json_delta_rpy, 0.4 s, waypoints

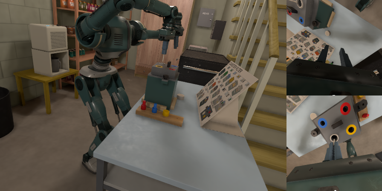R 404 25 297, 1 0 -100, 0 -100 0, 4. L 365 284 317, 29 -29 -91, -46 79 -40, 36. Base. Camera 828 -886 433, -46 80 -39, 83 54 13

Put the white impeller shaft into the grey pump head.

{"right": {"position": {"x": 1.1, "y": -0.9, "z": -33.0}, "rotation": {"roll": 0.3, "pitch": 0.4, "yaw": 0.0}, "grip": 0.00}, "left": {"position": {"x": 0.0, "y": 0.1, "z": 0.1}, "rotation": {"roll": 0.0, "pitch": -0.1, "yaw": -0.1}}, "base": {"forward": -0.1, "left": 0.0, "turn_left": 0.0}}
